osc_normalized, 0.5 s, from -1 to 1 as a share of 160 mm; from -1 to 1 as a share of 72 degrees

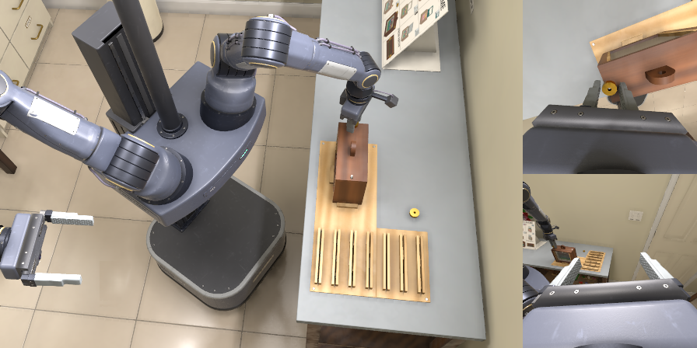R 230 -433 1313, 78 59 -21, 62 -77 16, 110. L 387 300 962, 0 0 -100, 11 -99 0, 34. Base. Camera 731 -474 2169, -33 36 -87, 80 60 -6

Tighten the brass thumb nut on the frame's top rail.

[0.000, 0.000, 0.000, 0.000, 0.000, 0.000, -1.00, 0.000, 0.000, 0.000, 0.000, 0.000, 0.000, 1.00, 0.000, 0.000, 0.000]
